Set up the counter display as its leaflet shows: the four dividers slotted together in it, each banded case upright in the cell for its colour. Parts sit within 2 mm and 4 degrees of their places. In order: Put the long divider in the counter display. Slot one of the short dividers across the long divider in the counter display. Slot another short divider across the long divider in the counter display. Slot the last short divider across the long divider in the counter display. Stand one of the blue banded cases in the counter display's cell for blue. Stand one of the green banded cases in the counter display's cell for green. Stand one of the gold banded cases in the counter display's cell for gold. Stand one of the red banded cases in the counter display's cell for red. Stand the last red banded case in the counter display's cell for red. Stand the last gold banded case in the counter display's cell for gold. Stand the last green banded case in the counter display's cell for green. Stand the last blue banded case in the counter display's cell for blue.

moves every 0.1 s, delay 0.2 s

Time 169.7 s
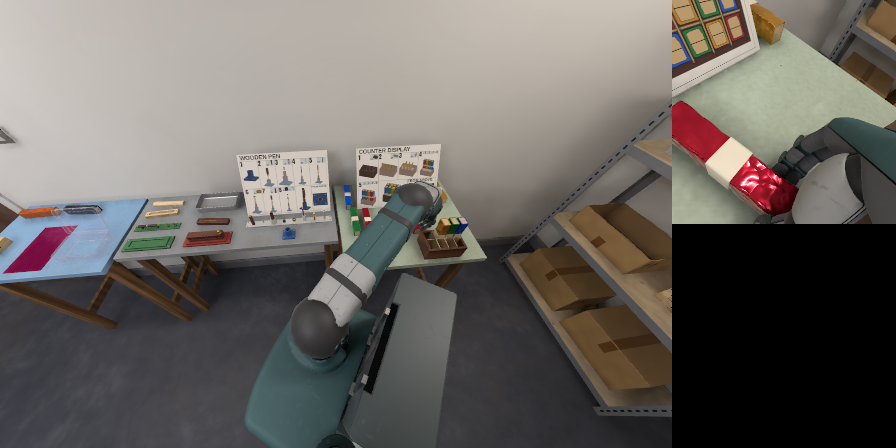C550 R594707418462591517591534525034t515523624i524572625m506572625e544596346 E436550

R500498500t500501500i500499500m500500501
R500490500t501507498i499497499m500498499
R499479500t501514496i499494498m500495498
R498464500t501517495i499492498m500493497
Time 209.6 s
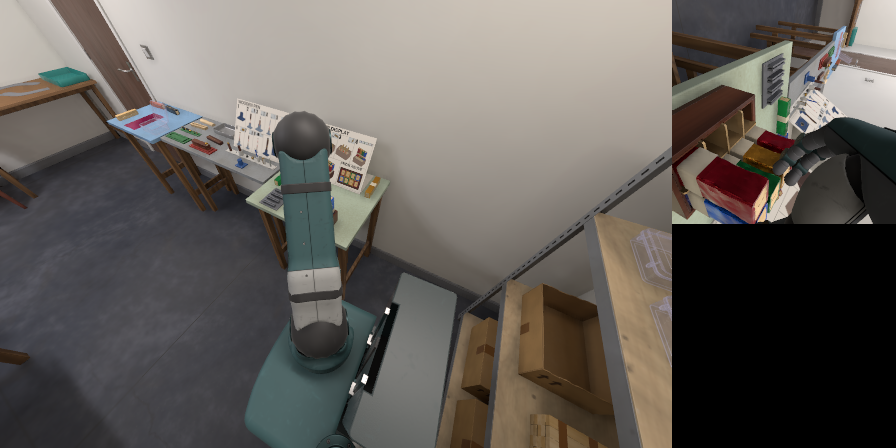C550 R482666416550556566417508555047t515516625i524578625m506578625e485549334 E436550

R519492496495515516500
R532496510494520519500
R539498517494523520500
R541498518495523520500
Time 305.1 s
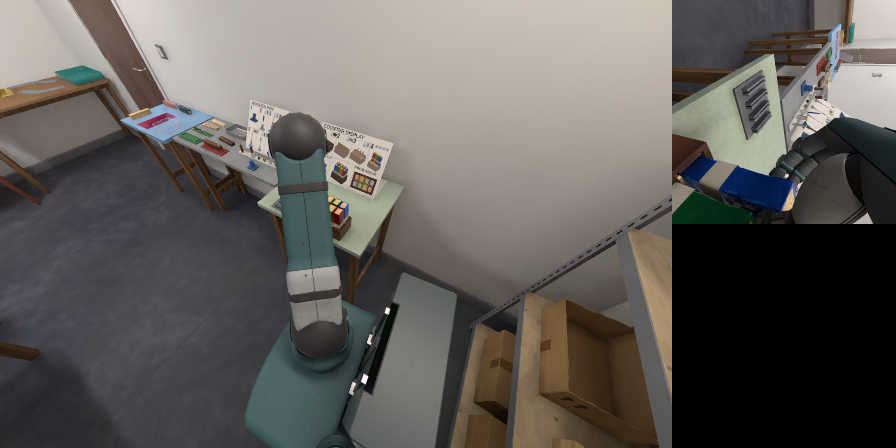C550 R476670424546570554420506560027t515525624i524567625m506567625e483552338 E436550

hold
Rt500503500i500499500
Rt500501500m500499500
Rt500498500i500501500m500501500
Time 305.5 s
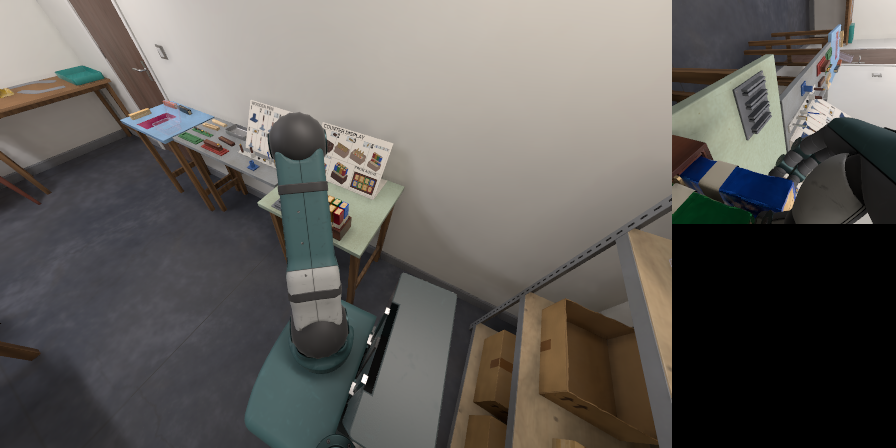C550 R476670424546570554420506560027t515525624i524567626m506568625e483552338 E436550

Rt500497500i500504500m500504500
Rt500494500i500508500m500507500
Rt500493500i500509500m500508500
Rt500495500i500506500
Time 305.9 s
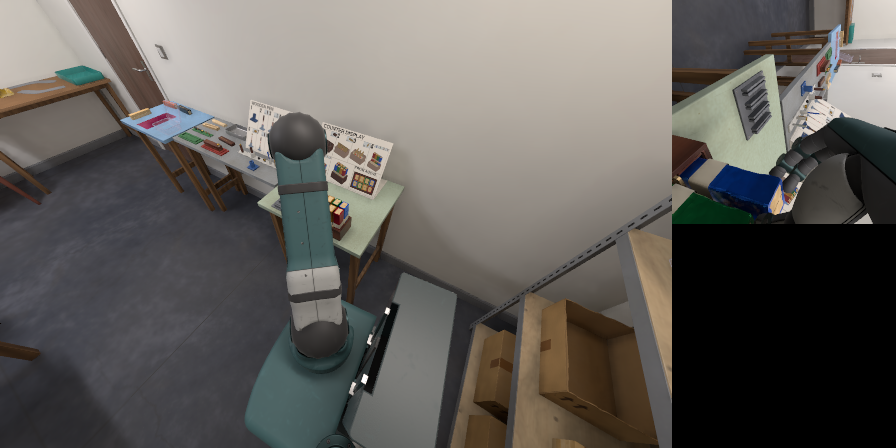C550 R476670424546570554420506560034t515522624i524571626m506571625e483552338 E436550

hold
hold
hold
R499497498
R497489494500499500500
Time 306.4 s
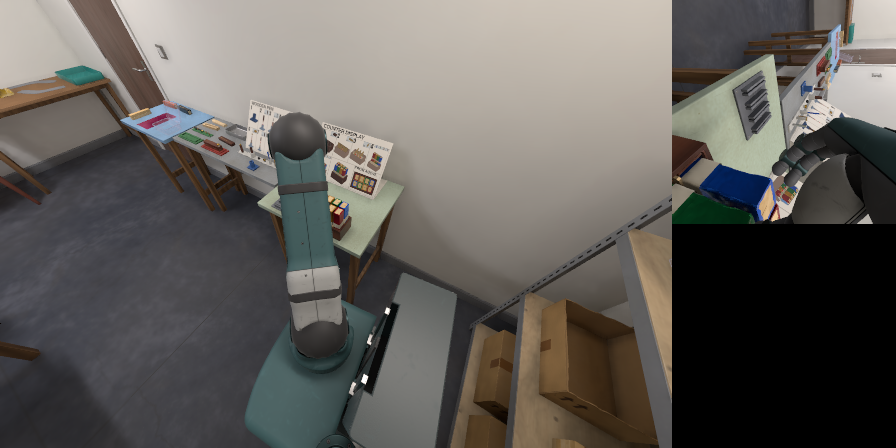C550 R476670424546570554420506560045t515517624i524577626m506577625e483552338 E436550

R493481486500498499500
R487479474500496499500
R486480464500496500500
R493478460499497500500
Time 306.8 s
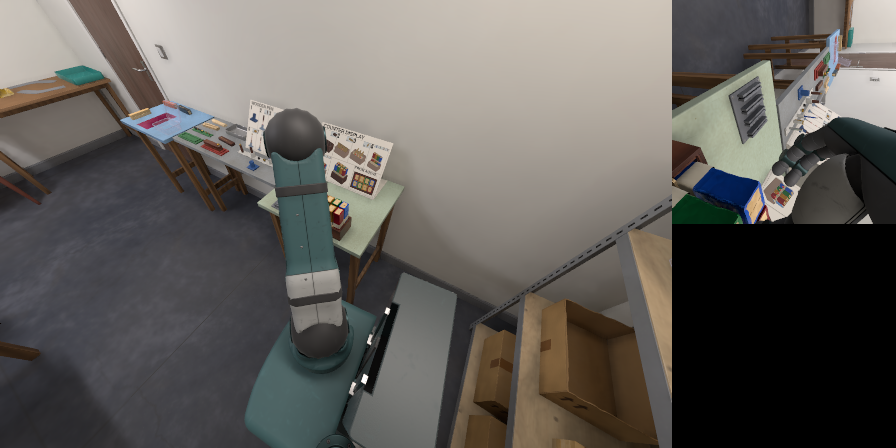C550 R473664418544570556418507557045t515517624i524577626m506577625e482546330 E436550

R503475459
R508474461500500500500
R509476466
R508482474
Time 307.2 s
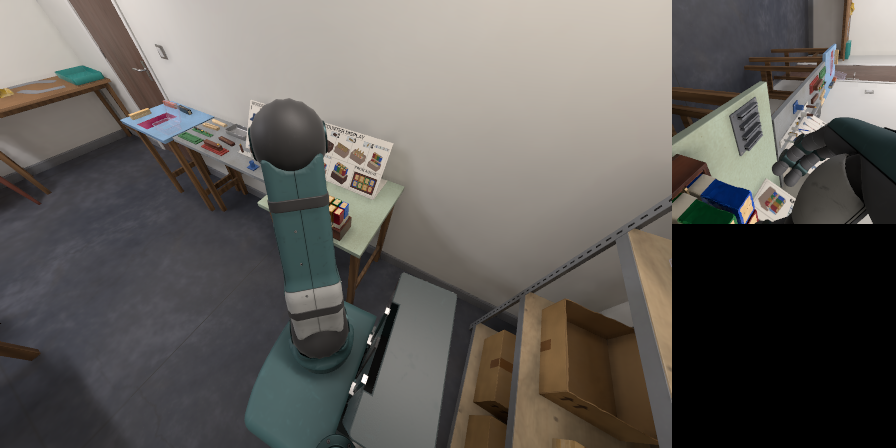C550 R472655404543570557417507555045t515517624i524577626m506577625e483539318 E436550

R506488483499501500500
R503495492
hold
R501500500
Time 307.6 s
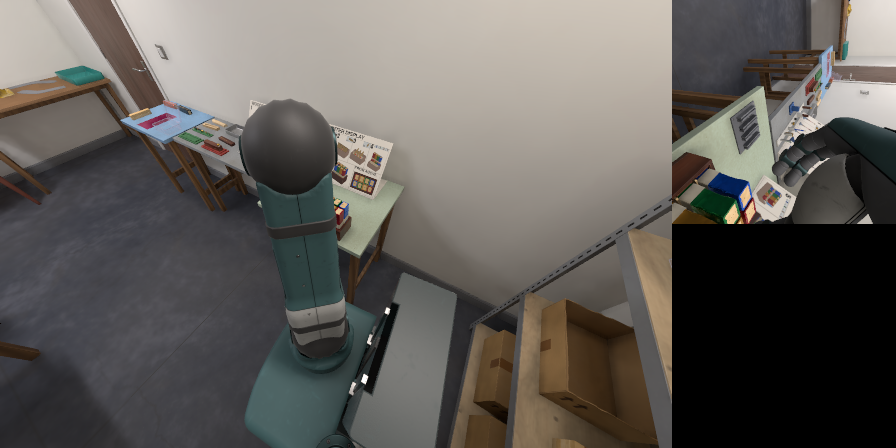C550 R474648394543570557417506555045t515517624i524577626m506577625e487534303 E436550

hold
Rt500492500i500507500m500508500
Rt500480500i500519500m500520500
Rt501475499i499525499m500528500
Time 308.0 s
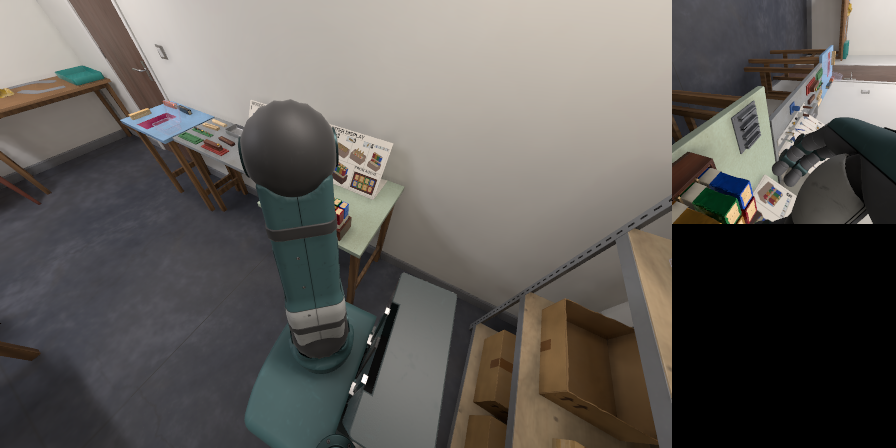C550 R474648394543570556417507555048t515515624i524578626m506578625e487533302 E436550

Rt501479498
Rt500488498
Ri500505499
hold
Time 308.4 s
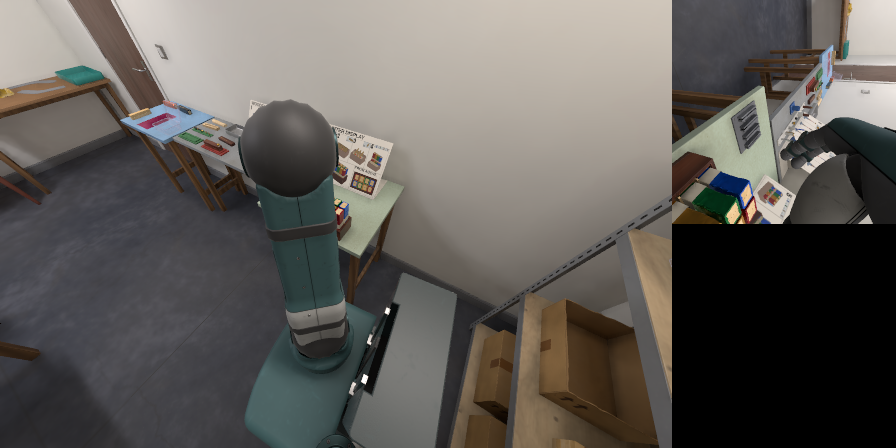C550 R475648394543570556417507555096t515490623i523603625m506605625e487533302 E436550

Rt500499500
hold
hold
hold
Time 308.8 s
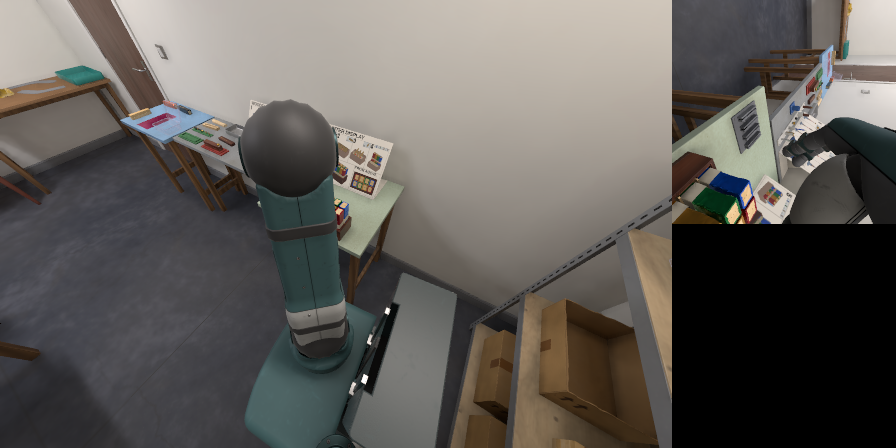C550 R475648394543570556417507555096t515487623i524606624m506606625e487533302 E436550

hold
hold
hold
hold
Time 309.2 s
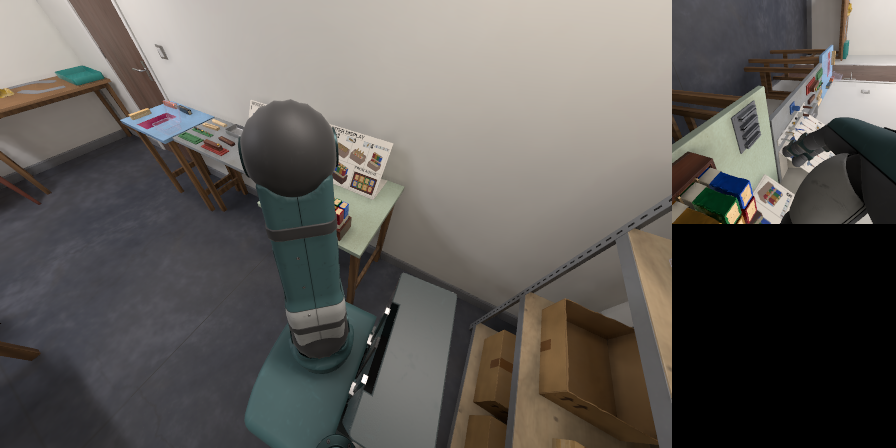C550 R475648394543570556417507555096t515487623i524606624m506606625e487533302 E436550

hold
hold
hold
hold
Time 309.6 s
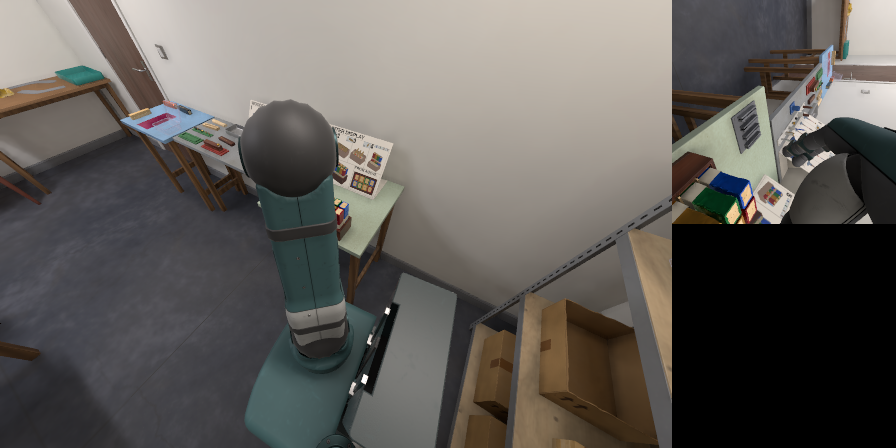C550 R475648394543570556417507555096t515487623i524606624m506606625e487533302 E436550

done
